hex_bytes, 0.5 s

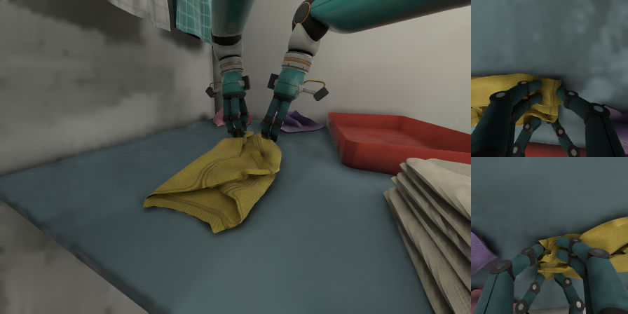R 93 103 395, -24 97 4, -39 -6 -92, 20, tips 0 -18 145, 12 19 146, -12 18 147. L 15 104 433, 16 98 -14, 41 6 91, 20, tips 0 19 146, 12 -19 147, -12 -18 147. Base. Head 17 23. Camera 124, 0 39 92, 100 0 0

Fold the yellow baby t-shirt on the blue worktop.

80385C805800800800F9E8008598018007BD8088007AA8007FD79F80F800800800F958007A98018008537FC800855801800800800800800
